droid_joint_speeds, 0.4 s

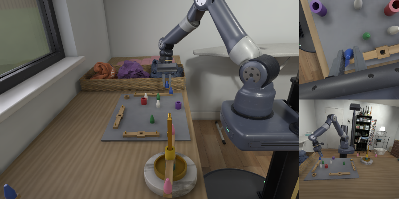R joints 47 48 77 14 70 36, 410 -294 87, 0 34 -94, 100 1 0, 20. Torso joints 479. Camera 422 775 524, 8 -89 -44, -100 -6 -5

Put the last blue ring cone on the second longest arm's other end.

[-0.22, 0.40, -0.86, 0.03, 0.39, 0.31, 0.91, 0.000]
